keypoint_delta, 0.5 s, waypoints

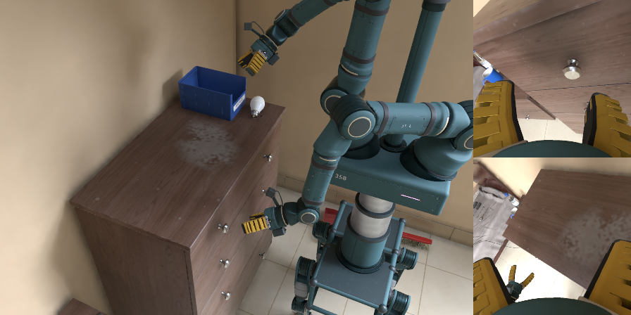R 22 674 1227, -69 63 -35, -20 30 93, 87. L 37 1049 903, -91 41 7, 30 53 80, 67. Camera 1173, 0 65 76, 100 0 0

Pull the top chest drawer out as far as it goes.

R500500500 L472540522503500503498497519
